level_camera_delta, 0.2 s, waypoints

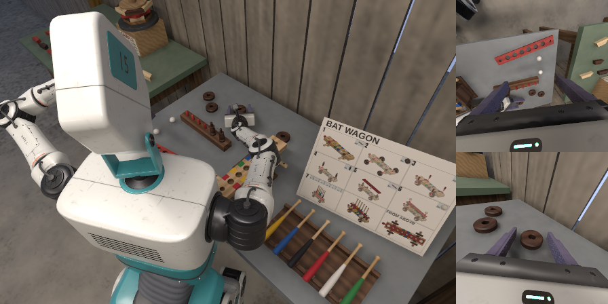R -28 963 1087, -1 34 94, 100 -1 1, 82. L -390 714 854, 11 92 38, -71 -19 68, 128. Base. Camera 987, -7 76 64, 100 9 0

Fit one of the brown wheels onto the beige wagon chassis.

R500506500500500500500 L500500500
